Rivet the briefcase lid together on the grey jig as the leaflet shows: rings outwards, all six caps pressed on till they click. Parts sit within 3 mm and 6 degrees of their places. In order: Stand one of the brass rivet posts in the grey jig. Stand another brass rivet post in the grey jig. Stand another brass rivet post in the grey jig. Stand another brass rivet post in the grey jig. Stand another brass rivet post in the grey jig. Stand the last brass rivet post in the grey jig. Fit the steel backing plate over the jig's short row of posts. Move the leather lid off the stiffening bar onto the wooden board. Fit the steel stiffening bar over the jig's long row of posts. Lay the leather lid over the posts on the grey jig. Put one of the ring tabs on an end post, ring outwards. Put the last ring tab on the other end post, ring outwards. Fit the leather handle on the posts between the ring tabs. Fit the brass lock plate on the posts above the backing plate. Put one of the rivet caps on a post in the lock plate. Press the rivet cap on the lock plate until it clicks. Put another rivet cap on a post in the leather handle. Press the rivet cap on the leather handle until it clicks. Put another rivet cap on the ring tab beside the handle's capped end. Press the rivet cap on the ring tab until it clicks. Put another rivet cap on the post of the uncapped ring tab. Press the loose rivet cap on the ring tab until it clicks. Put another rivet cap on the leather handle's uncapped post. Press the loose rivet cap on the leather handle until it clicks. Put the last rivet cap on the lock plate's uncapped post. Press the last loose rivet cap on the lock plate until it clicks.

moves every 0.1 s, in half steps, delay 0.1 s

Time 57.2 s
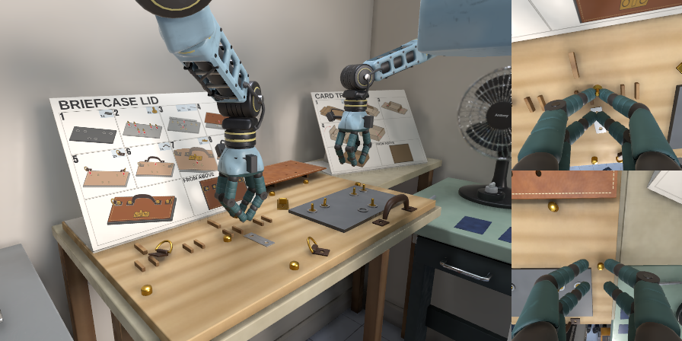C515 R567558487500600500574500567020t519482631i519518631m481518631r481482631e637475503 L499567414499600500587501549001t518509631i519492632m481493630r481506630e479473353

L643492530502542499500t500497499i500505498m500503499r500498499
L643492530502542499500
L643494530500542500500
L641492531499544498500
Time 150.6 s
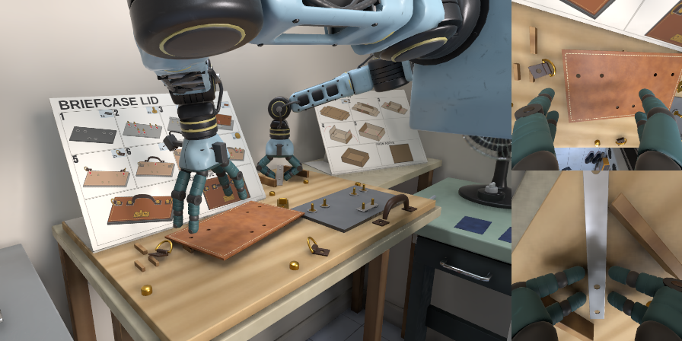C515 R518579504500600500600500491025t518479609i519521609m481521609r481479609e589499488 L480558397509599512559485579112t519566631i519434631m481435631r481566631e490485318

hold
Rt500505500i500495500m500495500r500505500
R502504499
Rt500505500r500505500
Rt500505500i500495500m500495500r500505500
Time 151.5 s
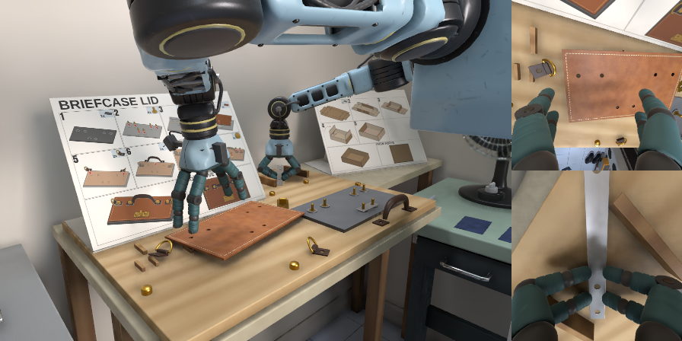C515 R517578504500600500600500492011t518487610i519514609m481514609r481487609e589499487 L480558397509599512559485579112t519566631i519434631m481435631r481566631e490485318

Rt500506495i500491494m500491494r500508494
Rt500511491i500484487m500484487r500515487
Rt500514487i500479481m500479481r500520481
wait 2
R504500499
R504494499
R504486499
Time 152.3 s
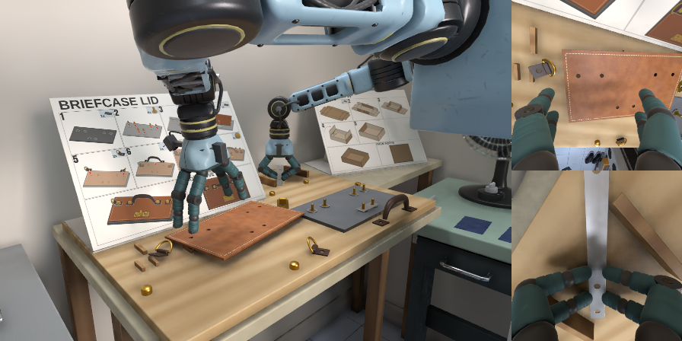C515 R517578504500600500600500492011t519487609i519514610m481514609r481487609e589499488 L480558397509599512559485579112t519566631i519434631m481435631r481566631e490486318

R504476499
R505458497500506500500
R508444487500512500500
R519442457500522500500
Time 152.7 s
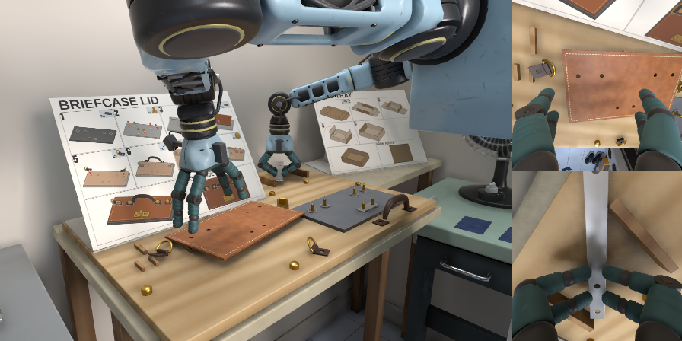C515 R517574504500600500600500490011t519487610i519514610m481514609r481487609e590497489 L480558397509599512559485579112t519566631i519434631m481435631r481566631e490485318

R536452422502530499500
R546470390502534499500
R550486375500536500500
R551498367499536498500
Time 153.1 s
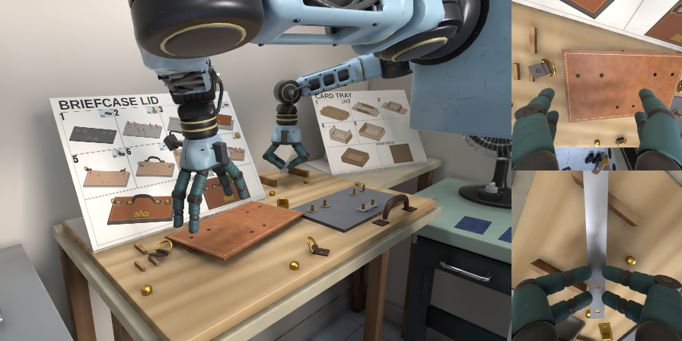C515 R524567487499600501596501471011t519487609i519514610m481514610r481487609e597490496 L480558397509599512559485579112t519566631i519434631m481435631r481566631e490485318

R552502364497534499500
R553502363497534499500
R553502363497534499500e488494494
R553502366499534498500
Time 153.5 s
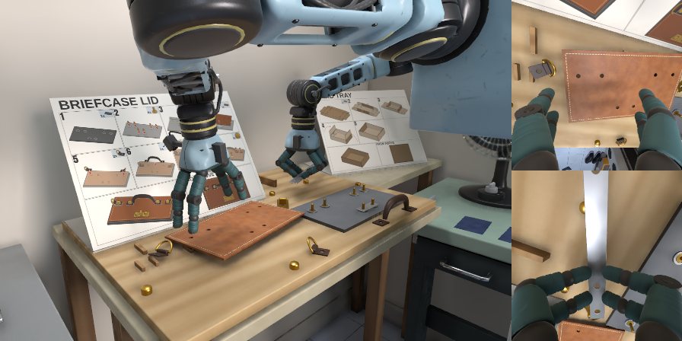C515 R532567464499600501588501452011t519487609i519514610m481514610r481487609e598489496 L480558397509599512559485579112t519566631i519434631m481435631r481566631e490486318

R550502373499534498500
R543502390499534498500
R536504412499534498500
R525506441499530498500
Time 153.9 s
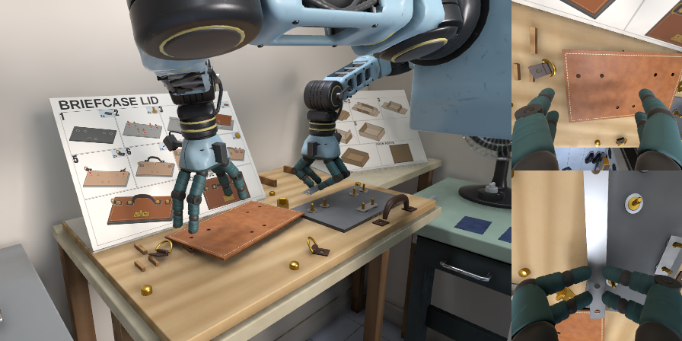C515 R539567446500600501577501437011t519487609i519514610m481514610r481487609e595489494 L480558397509599512559485579112t519566631i519434631m481435631r481566631e490486318

R515508465497522499500
R509506484498514501500
hold
hold
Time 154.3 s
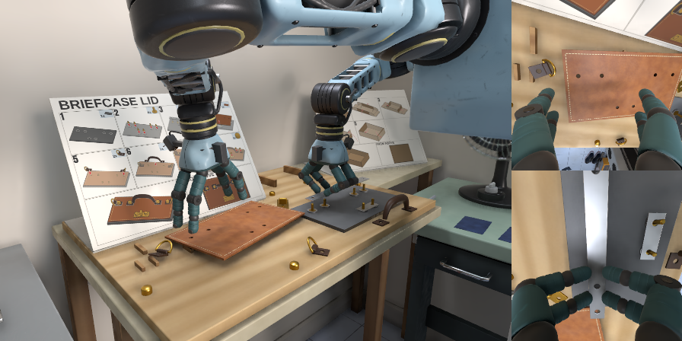C515 R541569440500600501568501427011t519487609i519514610m481514610r481487609e592491492 L480558397509599512559485579112t519566631i519434631m481435631r481566631e490486318

R503498501499500498500
hold
hold
hold
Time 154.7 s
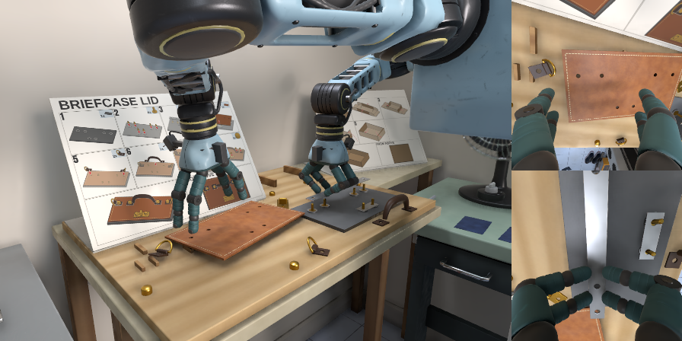C515 R541569440501600500568500427011t519487609i519514610m481514610r481487609e592491492 L480558397509599512559485579112t519566631i519434631m481435631r481566631e490486318

R503500501501502502500
R503502501
R503506501500504500500
R503510501
R503512501
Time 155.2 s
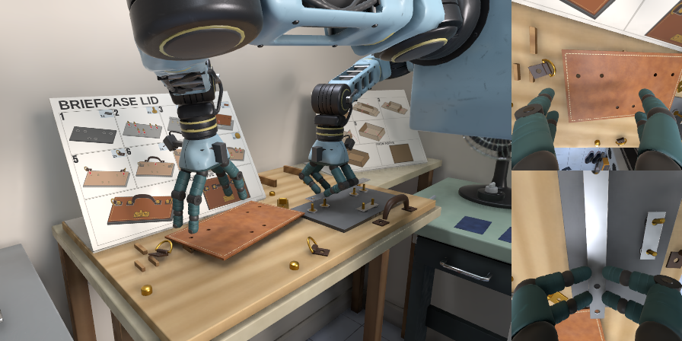C515 R541569441500600500567500426011t519487609i519514610m481514610r481487609e592491492 L480558397509599512559485579112t519566631i519434631m481435631r481566631e490486318

R503512501
R503510501
R503508501
R503506501
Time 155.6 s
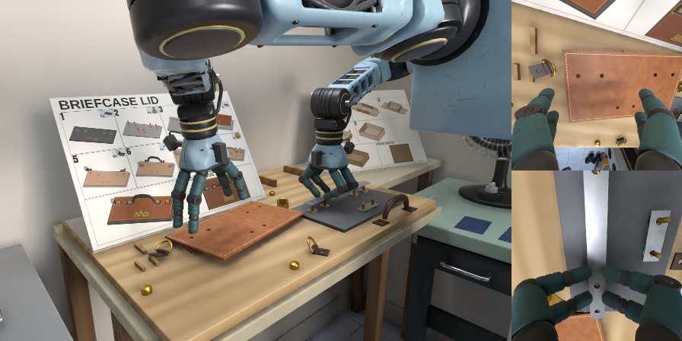C515 R541572441501600500567500426011t519487609i519514610m481514610r481487609e592492492 L480558397509599512559485579112t519566631i519434631m481435631r481566631e490486318

R503506501
R502508499
R502510499
R502510499
